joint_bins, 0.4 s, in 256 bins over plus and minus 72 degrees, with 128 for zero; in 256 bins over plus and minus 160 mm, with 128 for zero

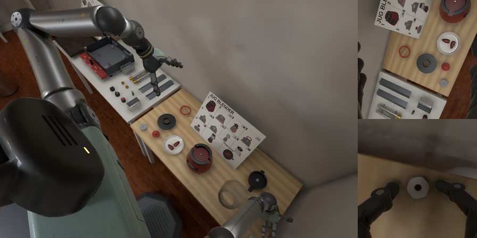R joints 37 6 -23 29 20 -54 150, 671 -362 24, 24 -44 -87, -87 -49 1, 42, tips 0 -31 145, 23 100 131, 0 29 146, -23 100 131. L joints 10 112 20 133 -70 24 170, 438 340 583, 40 -16 -90, -85 -43 -30, 126, tips 0 76 145, 23 -74 147, 0 -74 147, -23 -74 147. Torso joints 925. Base. Camera 199 -161 1131, 27 46 -84, 86 -51 0

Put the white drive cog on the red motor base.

129 127 128 124 127 130 129 83 128 129 128 128 128 128 128 128 128 128 128 128 128 128 128 128 128 128 128 255 128 128 128 128 128 128 128 128 128 128 128 128 128 128 128 128
